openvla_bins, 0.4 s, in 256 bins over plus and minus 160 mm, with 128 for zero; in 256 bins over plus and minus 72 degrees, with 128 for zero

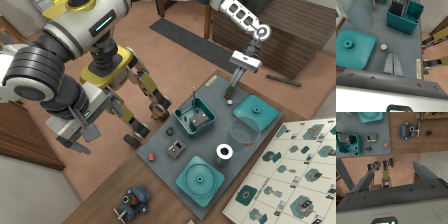R -161 44 440, 14 47 87, -57 76 -32, 110. L 273 -119 750, -39 84 37, -70 -54 48, 1. Base. Camera 707, -14 -47 -87

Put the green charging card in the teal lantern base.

128 128 128 128 128 128 255 126 123 117 128 128 128 1 128 128 128
